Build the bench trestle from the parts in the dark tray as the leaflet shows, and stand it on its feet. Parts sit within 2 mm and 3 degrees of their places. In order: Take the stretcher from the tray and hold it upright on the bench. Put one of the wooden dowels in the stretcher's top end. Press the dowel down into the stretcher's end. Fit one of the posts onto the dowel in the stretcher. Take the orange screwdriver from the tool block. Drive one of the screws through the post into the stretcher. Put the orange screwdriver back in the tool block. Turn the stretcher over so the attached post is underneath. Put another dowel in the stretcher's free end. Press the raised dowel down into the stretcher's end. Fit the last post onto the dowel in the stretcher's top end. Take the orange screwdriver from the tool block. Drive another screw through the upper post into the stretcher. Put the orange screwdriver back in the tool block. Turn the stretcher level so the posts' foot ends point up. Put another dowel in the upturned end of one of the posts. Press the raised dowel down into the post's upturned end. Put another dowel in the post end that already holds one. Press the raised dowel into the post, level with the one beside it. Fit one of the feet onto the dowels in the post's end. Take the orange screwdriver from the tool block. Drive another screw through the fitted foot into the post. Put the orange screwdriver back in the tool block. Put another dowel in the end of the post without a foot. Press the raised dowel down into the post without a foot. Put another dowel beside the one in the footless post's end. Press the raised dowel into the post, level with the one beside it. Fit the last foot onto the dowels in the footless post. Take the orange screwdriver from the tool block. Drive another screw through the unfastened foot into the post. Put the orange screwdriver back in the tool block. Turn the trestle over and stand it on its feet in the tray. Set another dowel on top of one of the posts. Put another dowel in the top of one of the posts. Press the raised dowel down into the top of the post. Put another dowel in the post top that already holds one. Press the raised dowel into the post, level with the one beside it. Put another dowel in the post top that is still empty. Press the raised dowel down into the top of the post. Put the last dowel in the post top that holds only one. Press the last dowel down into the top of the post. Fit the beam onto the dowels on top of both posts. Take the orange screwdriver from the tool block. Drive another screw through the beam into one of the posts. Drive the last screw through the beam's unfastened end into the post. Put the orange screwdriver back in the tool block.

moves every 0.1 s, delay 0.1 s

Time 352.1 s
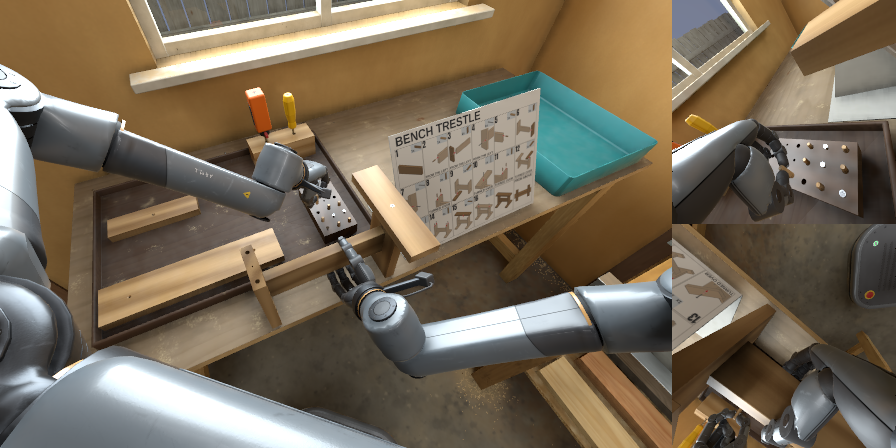C553 R503636336456501590501600500063t517505624i527584625m506584624r484585621e597571283 L486640378500600500467500406000t517464607i525445608m506455563r487458557e410541322

R501504499i501477497m497486498r496494500
R501501499i501477497m497486498r496494500
R502497498i501477497m497486497r496494500
R503493495i501476497m497486497r496494500
R504491492i501475497m497485497r496494500
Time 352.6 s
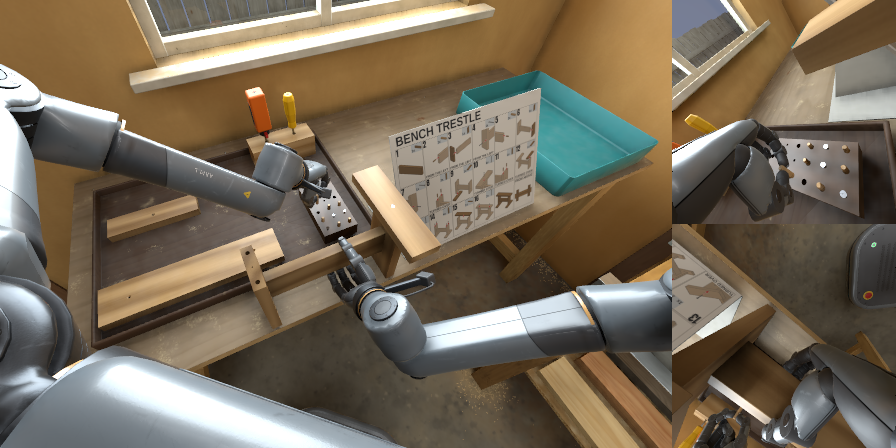C553 R503635335456502590501600499063t517507624i527586625m506586625r484587621e598570282 L486640377500600500467500406000t517464607i525445608m506455563r487458557e410541321

R504492490t505549487i501474497m497483497r496494500
R504494489i501472497m497482497r496494500
R503497491i501472497m497482497r496494500
R502498495i501472497m497482497r496493500
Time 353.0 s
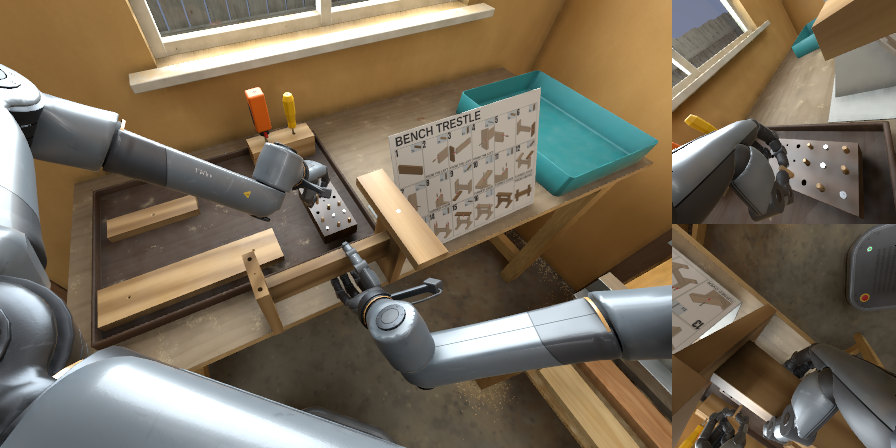C553 R505633332456502590501600499063t517509624i527588625m506589625r484589621e600569281 L486640377500600500467500406000t517464607i525445608m506455563r487458557e410541321

Ri501472497m497481497r496493500
R500498499i501472497m497481497r496493500
Ri501472497m497481497r496493500
Ri501472497m497481497r495493500
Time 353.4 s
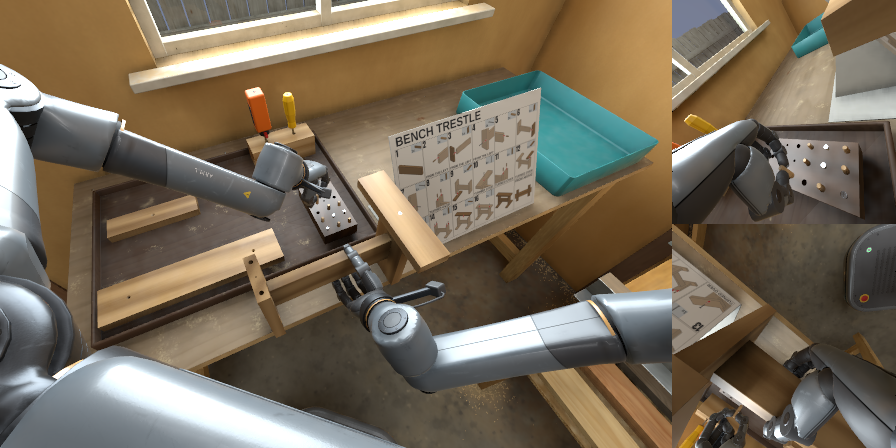C553 R505633331456501590501600499063t516509624i527589625m506589625r484589621e601569280 L486640377500600500467500406000t517464607i525445608m506455563r487458557e410541321

Ri501472497m497481497r495493500
Ri501472497m497481497r495493500
R499498500i501472497m497481497r495493500
R499498501i501472497m497481497r495493500 L499499501 B499500499
R500498502i501472497m497481497r495493500 L500499502 B497500498
